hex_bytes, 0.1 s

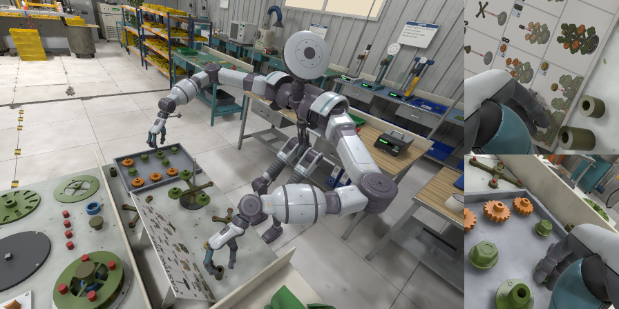R -380 791 1167, 0 100 -1, -50 -1 -87, 40, tips 21 28 153, 34 88 155, 9 88 155. L 62 792 411, 16 87 -46, 94 0 34, 42, tips 21 -27 153, 34 -89 155, 9 -89 154. Base. Camera 1643, 7 57 82, 99 -12 0

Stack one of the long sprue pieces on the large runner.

874835841800800800A90800800800800800800800800800800800800800800800A64800800800800800800800800800800800800
